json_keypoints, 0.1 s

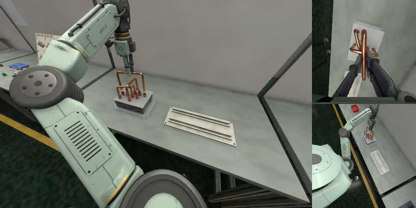R 717 233 234, -1 0 -100, 100 4 -1, 12. Base. Camera 237 13 491, 71 11 -70, 16 -99 0
{"arm": {"points": [718.4, 233.4, 354.1, 701.6, 232.3, 234.2, 733.2, 233.6, 234.0]}, "base": [0.0, 0.0, 0.000]}

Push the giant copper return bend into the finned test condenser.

{"arm": {"points": [718.4, 232.6, 347.1, 707.6, 231.6, 227.2, 727.6, 232.4, 227.0]}, "base": [-0.1, -0.1, 0.000]}
